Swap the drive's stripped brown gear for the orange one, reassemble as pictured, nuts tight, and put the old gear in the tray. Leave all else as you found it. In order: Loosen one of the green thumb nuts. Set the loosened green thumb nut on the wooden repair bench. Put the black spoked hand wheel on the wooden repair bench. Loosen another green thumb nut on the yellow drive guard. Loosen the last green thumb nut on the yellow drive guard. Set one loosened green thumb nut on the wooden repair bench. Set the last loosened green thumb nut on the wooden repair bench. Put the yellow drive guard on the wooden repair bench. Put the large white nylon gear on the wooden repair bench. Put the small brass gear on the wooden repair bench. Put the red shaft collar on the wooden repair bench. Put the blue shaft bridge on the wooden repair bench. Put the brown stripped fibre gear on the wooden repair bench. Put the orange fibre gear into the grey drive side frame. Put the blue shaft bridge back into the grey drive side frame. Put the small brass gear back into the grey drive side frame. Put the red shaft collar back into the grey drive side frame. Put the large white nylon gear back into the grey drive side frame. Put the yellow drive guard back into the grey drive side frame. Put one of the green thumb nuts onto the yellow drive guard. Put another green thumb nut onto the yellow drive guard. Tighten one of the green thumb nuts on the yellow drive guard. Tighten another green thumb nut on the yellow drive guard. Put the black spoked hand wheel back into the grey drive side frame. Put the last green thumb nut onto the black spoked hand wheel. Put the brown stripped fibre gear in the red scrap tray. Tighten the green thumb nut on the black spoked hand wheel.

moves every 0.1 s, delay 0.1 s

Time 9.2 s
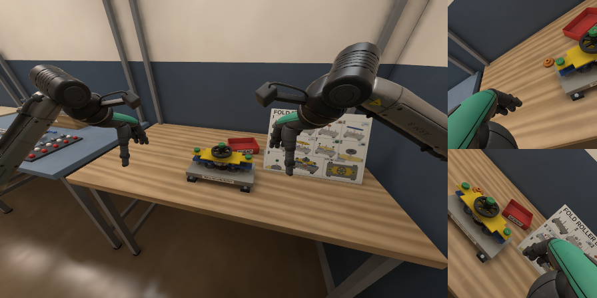C532 R539553332500600501499499600096t515488623i521606624m504606625r487607622l472604602e610543278 L436559347500600501503501400096t515512623i521394624m504394625r487393622l472396602e395564270 E499523

hold
R500497499 L500497499
R500491499e500491498 L500491499e502494499
R500484499e500482495 L500483499501500500500e504487498
R500477499501500500500e500475493 L500476499e505480497
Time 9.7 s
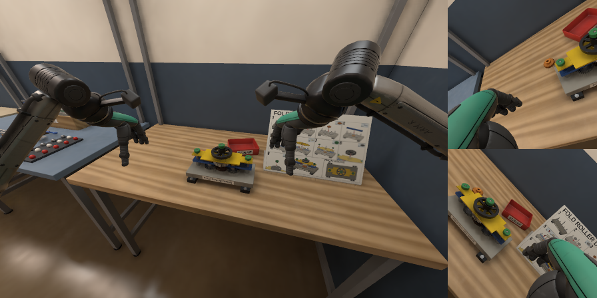C531 R539552332500600501499499600096t515488623i521606624m504606625r487607622l472604602e610544278 L436559347500600501502501400096t515512623i521394624m504394625r487393622l472396602e396565271 E499523

R500474498e499473494 L500474498e505477498
R500473499e499473495 L501473499e505476499
R500477500e499475495 L500477500e504478498
R500480500e499477495 L500480501e504479497
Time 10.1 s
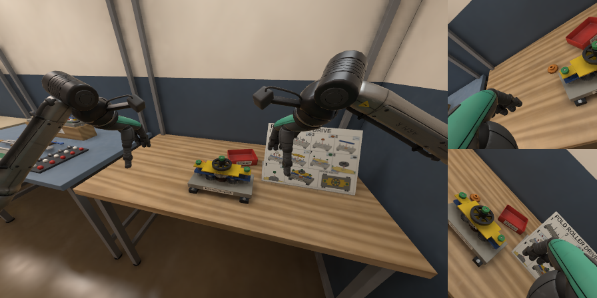C529 R539552337500600502498498600096t515488623i521606624m504606625r487607622l472604602e610543281 L436558352500600501502501400096t515512623i521394624m504394625r487393622l472396602e398567275 E499523

R500478500e499476495 L500479501e504478497
R500478500e499475495 L500478500e503477497
R500478500e499476496 L500478499e503478497
R500480500e499477496 L500480500e503479497
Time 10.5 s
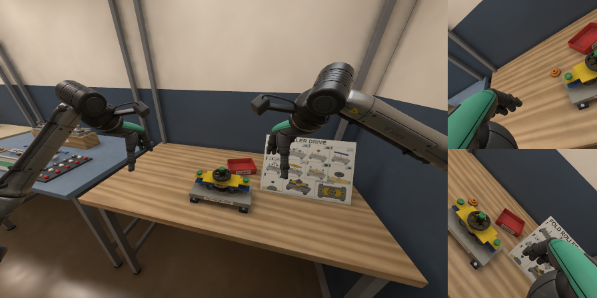C527 R539553340500600501499499600096t515488623i521606624m504606625r487607622l472604602e609544283 L435560355500600501503501400096t515512623i521394624m504394625r487393622l472396602e399568278 E499523

R500479501e499476496 L500479501e504478498
R500479501e500476496 L500479501e504478498
R500479500e500476496 L500479500e504479498
R500483500e500478496 L500483500499500500500e503481497
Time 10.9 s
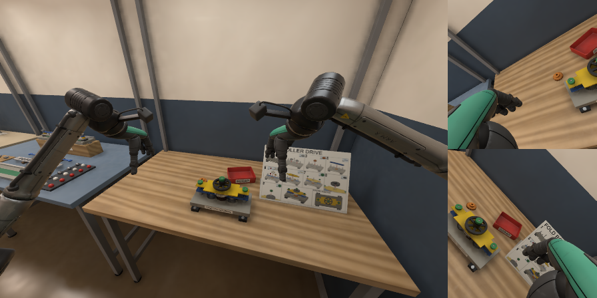C525 R539555344500600501499499600096t515488623i521606624m504606625r487607622l472604602e609544284 L435561359500600501503501400096t515512623i521394624m504394625r487393622l472396602e401569280 E499523

R500488500e501482496 L500489500e503485497
Le502494498
hold
R500501501499500500500
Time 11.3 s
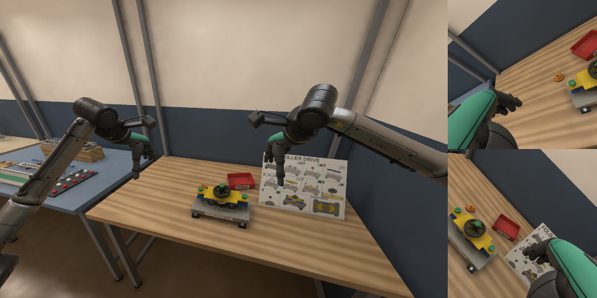C525 R539558346500600501499499600096t515488623i521606624m504606625r487607622l472604602e609543284 L435564360500600500503500400096t515512623i521394624m504394625r487393622l472396602e402570281 E499524

hold
hold
hold
B502502499
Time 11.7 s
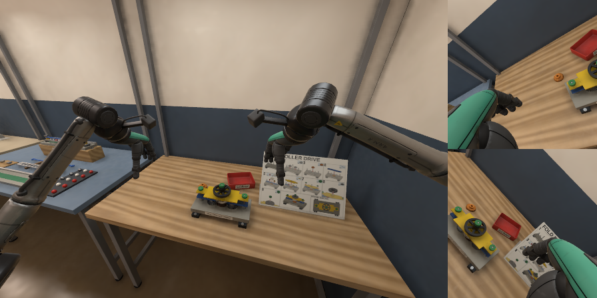C525 R539557345500600500499500600096t515488623i521606624m504606625r487607622l472604602e609543284 L435564360500600500503500400096t515512623i521394624m504394625r487393622l472396602e402570280 E499524

R500499499 B507505496
B513508492
B519511489
B524515486
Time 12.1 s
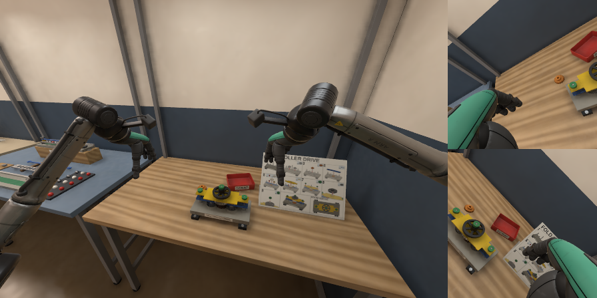C524 R539557345499600501499499600096t515488623i521606624m504606625r487607622l472604602e609543285 L435563360500600501503501400096t515512623i521394624m504394625r487393622l472396602e402570280 E499523

B529518483
B532520481
B536522479
B538524477
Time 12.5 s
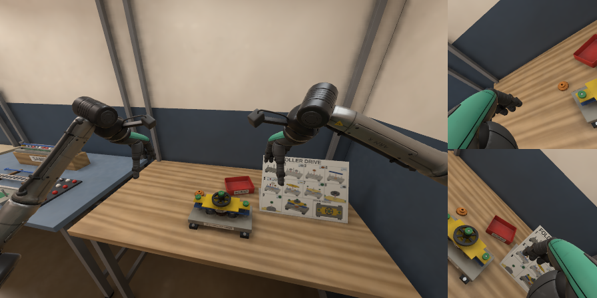C525 R539557345500600501499499600096t515488623i521606624m504606625r487607622l472604602e610543283 L435564360500600500503500400096t515512623i521394624m504394625r487393622l472396602e403570278 E499523

B540525476
B541525476
B542525476
B541525476
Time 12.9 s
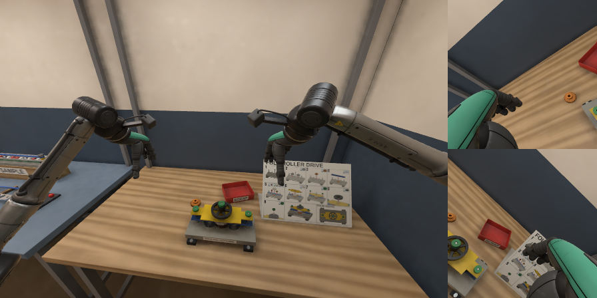C525 R539557345500600501499499600096t515488623i521606624m504606625r487607622l472604602e610543283 L435564360500600500503500400096t515512623i521394624m504394625r487393622l472396602e403570277 E499523

B539524477
B536522478
B532520481
B528518483
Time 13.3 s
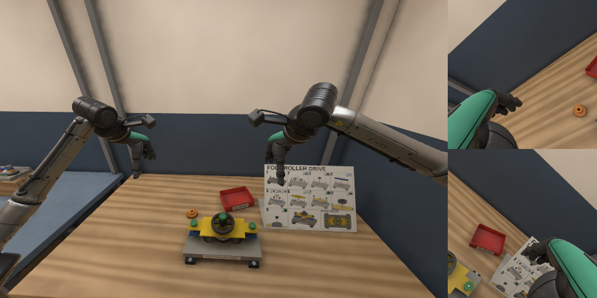C525 R539557345500600500498500600096t515488623i521606624m504606625r487607622l472604602e610543283 L435564360500600500503500400096t515512623i521394624m504394625r487393622l472396602e403570277 E499524

B524515486
B519512489
B514508492
B508505495
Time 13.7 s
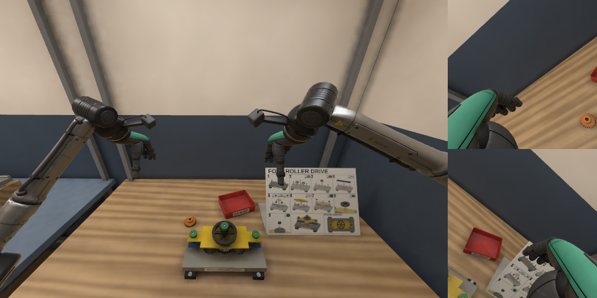C525 R539557345500600500498500600096t515488623i521606624m504606625r487607622l472604602e609543283 L435564360500600500503500400096t515512623i521394624m504394625r487393622l472396602e403570279 E499524

hold
hold
hold
hold
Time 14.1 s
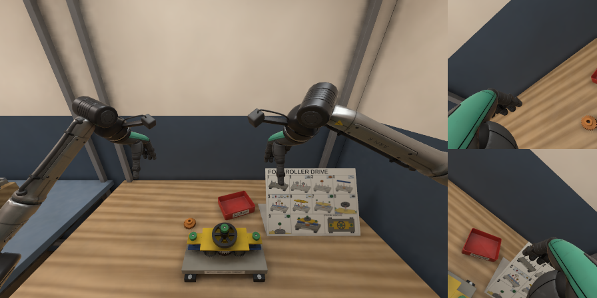C525 R539557345500600501499499600096t515488623i521606624m504606625r487607622l472604602e609543284 L435564360500600500503500400096t515512623i521394624m504394625r487393622l472396602e402570281 E499524

hold
hold
hold
hold
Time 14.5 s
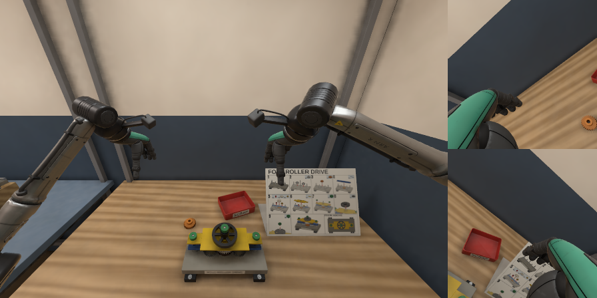C525 R539557345500600501498499600096t515488623i521606624m504606625r487607622l472604602e609543284 L435564360500600500503500400096t515512623i521394624m504394625r487393622l472396602e402570280 E499524

E500501
E501517
E501544
E502573
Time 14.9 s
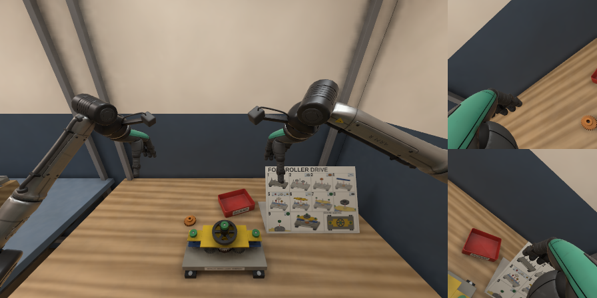C526 R539557345500600501499499600096t515488623i521606624m504606625r487607622l472604602e609543284 L435563360500600500502500400096t515512623i521394624m504394625r487393622l472396602e402569281 E499525

E503586
E503577
E502550
hold
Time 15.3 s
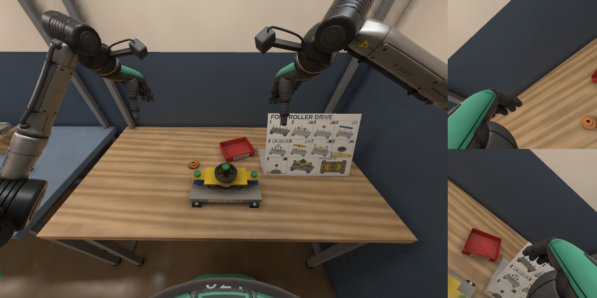C545 R540550348500600501500499600096t515488623i521606624m504606625r487607622l472604602e609536286 L437557364500600500501500400096t515512623i521394624m504394625r487393622l472396602e402563284 E500544

hold
hold
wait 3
L500500500
L502503499500504502500
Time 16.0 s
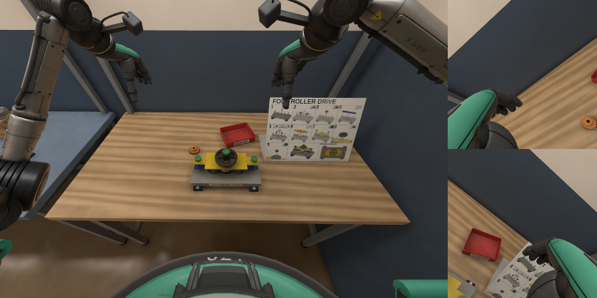C548 R540549348500600501500499600096t515488623i521606624m504606625r487607622l472604602e609536286 L437556364500600500501500400096t515512623i521394624m504394625r487393622l472396602e403562285 E500547

L505511498499512504500e491496494
L509522496499522507500e482492488
L510533493498531508500e476489482
L509544487497537507500e473487477
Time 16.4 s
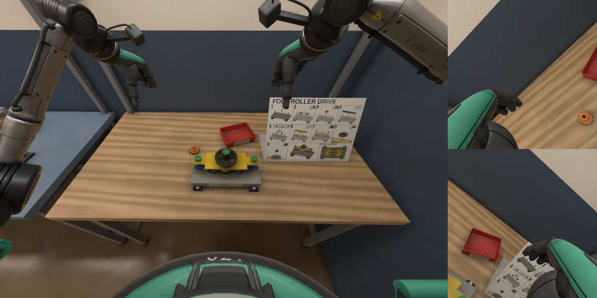C548 R540549348500600501500499600096t515488623i521606624m504606625r487607622l472604602e609536286 L439560364494600500485499401096t515512623i521394624m504394625r487393622l472396602e399560283 E500547

L505552480496539504500e470483472
L501558473495536500500e470481468
L495557469496530496500e472481465
L489550468497523492500e476482465
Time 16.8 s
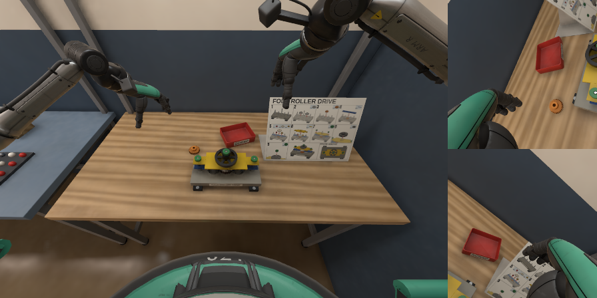C548 R540549348500600501500499600096t515488623i521606624m504606625r487607622l472604602e609535286 L441581356486599499437491423096t515512623i521394624m504394625r487393622l472396602e388554272 E500547

L485543470498516491500e480482467
L485533476500509491500e485485472
L487522484501504493500e490488480
L492512491500502496500
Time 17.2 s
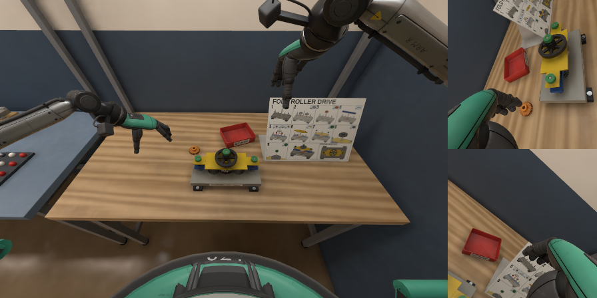C548 R540549348500600501500499600096t515488623i521606624m504606625r487607622l472604602e610536286 L437600345496600500419497441096t515512623i521394624m504394625r487393622l472396602e379547259 E500547

L497503497
hold
hold
L500500500
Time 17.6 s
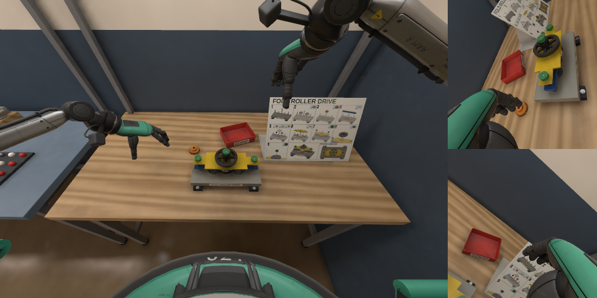C548 R540549348500600501500499600096t515488623i521606624m504606625r487607622l472604602e609535286 L435602342500600500418500443096t515512623i521394624m504394625r487393622l472396602e378545256 E500547

hold
Lr500504501
Li501500500m501500500r500524499l501512505
Li502500500m502500500r501558481l504543504
Lr502560455l507563481
Li502500500r503540449l506551455
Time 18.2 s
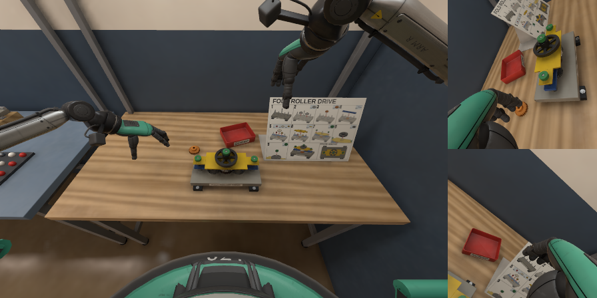C548 R540549348500600501500499600096t515488623i521606624m504606625r487607622l472604602e609535286 L435602342500600500418500443096t515512623i522395624m505394625r487421620l473411608e378545256 E500547

Ll503523457
Ll500502476
Ll500500495
Lr500499496l500500496
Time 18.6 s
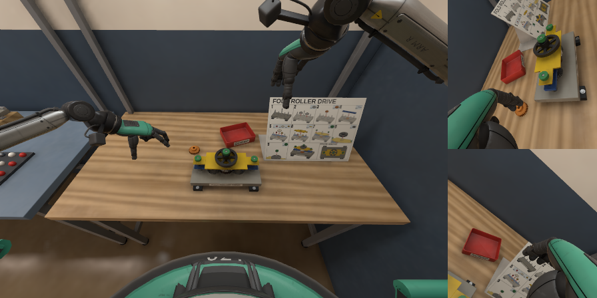C548 R540549348500600501500499600096t515488623i521606624m504606625r487607622l472604602e609535286 L435602342500600500418500443096t515512623i524395624m506394625r490461570l478461564e378545256 E500547

R498501499500500501500
R495502498498500504500 Lr500500498
R491504496497500507500e502500498 Lr500500499
R487506494495501511500e504499496
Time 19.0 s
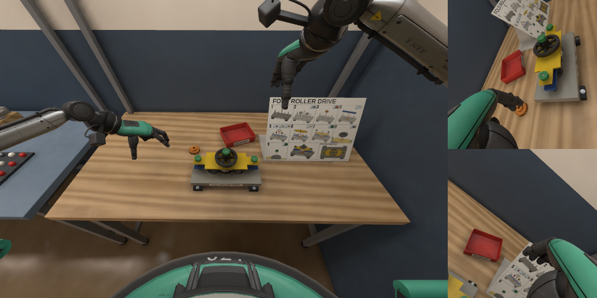C548 R539550348497600500500500600096t515488623i521606624m504606625r487607622l472604602e609536286 L435602342500600500418500443096t515512623i524395624m506394625r490460566l478461560e378545256 E500547

R482507491493501514500e504501496
R478507488491502518500e504502496
R475506485489503521500e506503494
R472504483486505525500e505502494
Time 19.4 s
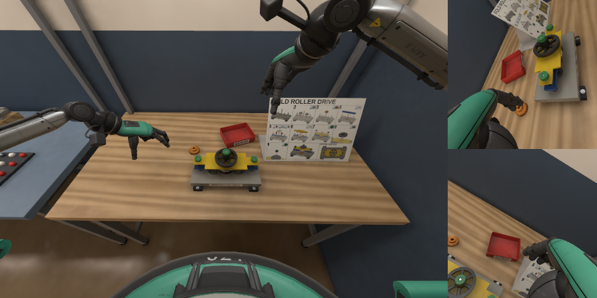C548 R531553344478597490500510600096t515488623i521606624m504606625r487607622l472604602e611536285 L435603342500600500418500443096t515512623i524395624m506394625r490460566l478461560e378545256 E500547

R469500480482506528500e506503493
R467496478479508531500e508503491
R467490478475511533500e508503491
R469483480471514535500e507504491
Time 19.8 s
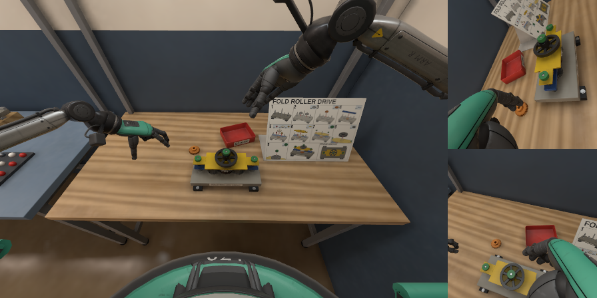C548 R517552335442576472500534594096t515488623i521606624m504606625r487607622l472604602e613537282 L435603342500600500418500443096t515512623i524395624m506394625r490460566l478461560e378545256 E500547

R473475484466516537500e507504490
R478469489461518538500e508503489
R484465497457520539500e510503487
R492464507452522539500e508504488
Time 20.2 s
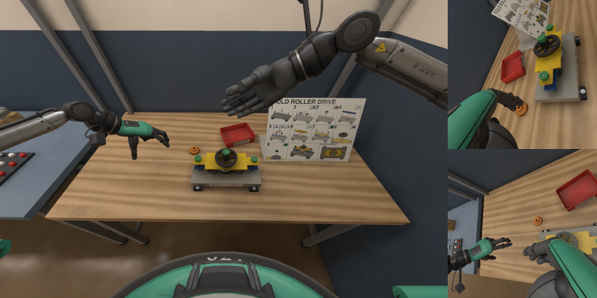C548 R504541328408520466490572569096t515488623i521606624m504606625r487607622l472604602e616538278 L435603342500600500418500443096t515512623i524395624m506394625r490460566l478461560e378545256 E500547

R502464518448523539500e507503488
R512469528445524539500e509503486
R522478537442525539500e508504486
R531490544440525539500e508503486
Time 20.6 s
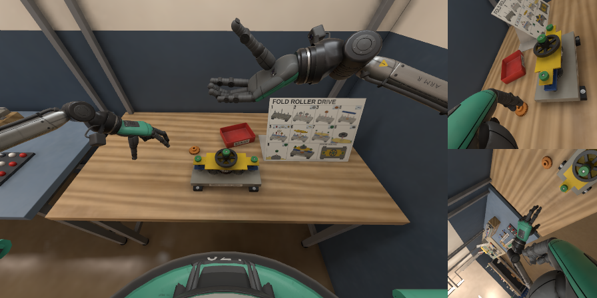C548 R504524336411455508456589514096t515488623i521606624m504606625r487607622l472604602e620539273 L435603342500600500418500443096t515512623i524395624m506394625r490460566l478461560e378545256 E500547

R536501546439525539500e506502488
R535515545440523538500e504503493
R525523539444520537500e499504501
R509530533449516533500e493506511
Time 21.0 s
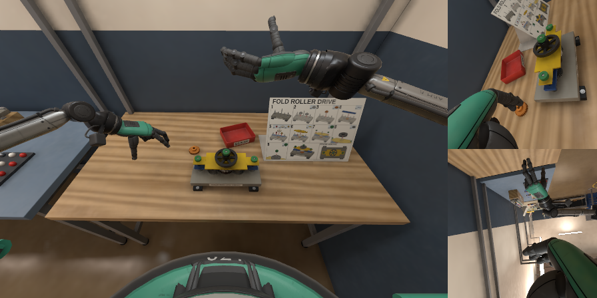C548 R519523357455456578414543475096t515488623i521606624m504606625r487607622l472604602e622540269 L435603342500600500418500443096t515512623i524395624m506394625r490460566l478461560e378545256 E500547

R490532525453511528500e487505521
R475535517456507524500e482506527
R466536508458504520500e478507529
R461536500459503516500e477505528
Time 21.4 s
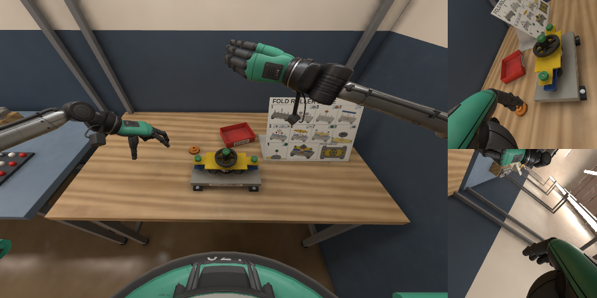C548 R518538369480507598403486481096t515488623i521606624m504606625r487607622l472604602e617542276 L435603342500600500418500443096t515512623i524395624m506394625r490460566l478461560e378545256 E500547

R460540492459502513500e477503526
R463541487460502509500e476503524
R470544484460504505500e478505520
R479548482461506501500e478509517
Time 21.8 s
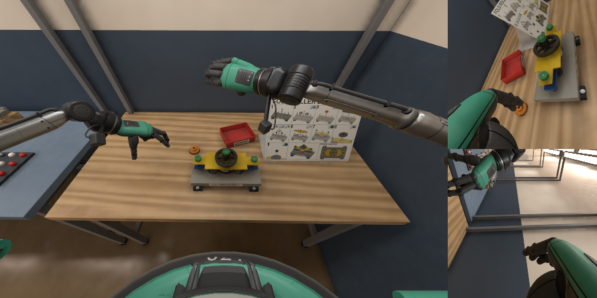C548 R502557367477557579408461502096t515488623i521606624m504606625r487607622l472604602e608544287 L435603342500600500418500443096t515512623i524395624m506394625r490460566l478461560e378545256 E500547

R491550482463507497500e482511512
R500547483467507494500e486512508
R506540483472506493500e488512506
R508534483476505493500e490512504
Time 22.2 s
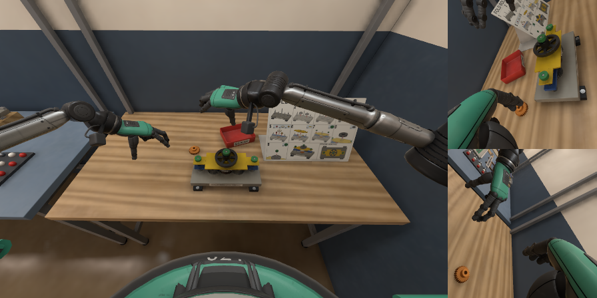C548 R497579358485590540409472529096t515488623i521606624m504606625r487607622l472604602e600549292 L435603342500600500418500443096t515512623i524395624m506394625r490460566l478461560e378545256 E500547

R509527484480504493500e492510502
R507521485483503494500e493508502
R506517487486502495500e495507501
R504513490490501496500e496506501
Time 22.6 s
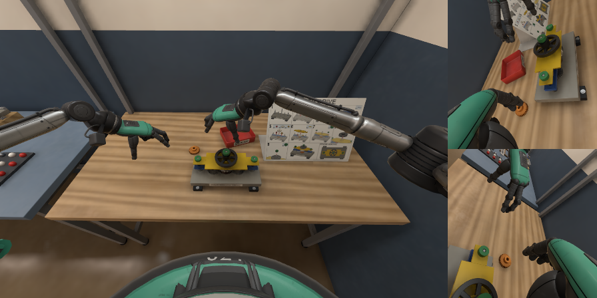C548 R501592350496599511409492541096t515488623i521606624m504606625r487607622l472604602e597553293 L435603342500600500418500443096t515512623i524395624m506394625r490460566l478461560e378545256 E500547

R503507494493501498500
R502503497
R501501499
hold
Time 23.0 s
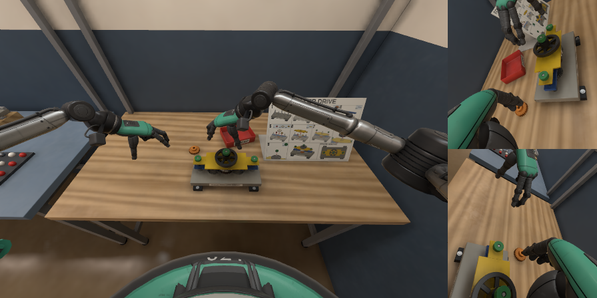C548 R502595347500600500409500542096t515488623i521606624m504606625r487607622l472604602e596555294 L435603342500600500418500443096t515512623i524395624m506394625r490460566l478461560e378545256 E500547

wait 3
Ri501500500r500495501
Rm501500500r500472499l501485506
Ri502500500m502500500r501440477l505454502
Rr502440452l507436478
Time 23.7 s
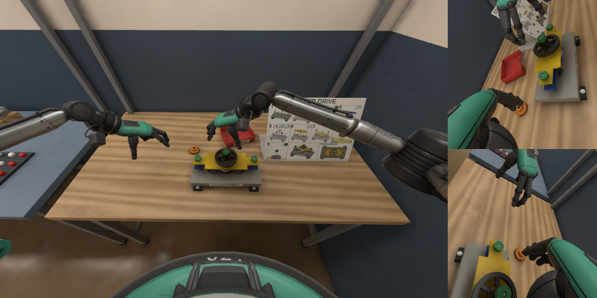C548 R502596347500600500409499542096t515488623i522606624m504606625r487598623l472602604e596555294 L435602342500600500418500443096t515512623i524395624m506394625r490460566l478461560e378545256 E500547

Rr504464447l506451454
Rr503491466l504479458
Rr500500487l501499479
Rr500501497l500501493
